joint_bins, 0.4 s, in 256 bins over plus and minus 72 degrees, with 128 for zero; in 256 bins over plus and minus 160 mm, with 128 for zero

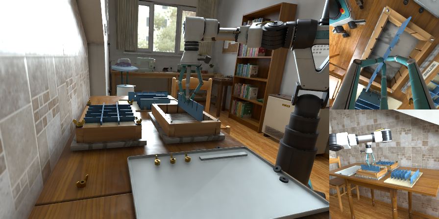R joints 66 97 -63 129 92 -85 79, 392 -476 121, -1 2 -100, 69 -72 -2, 9, tips 0 -7 200, 12 6 199, -11 6 199. Torso joints 274. Base. Camera 1143 -177 288, -85 -47 -26, -49 87 5

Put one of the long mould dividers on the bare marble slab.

123 127 123 127 122 135 128 0 128 128 128 128 128 128 128 128 128 128 128 128 128
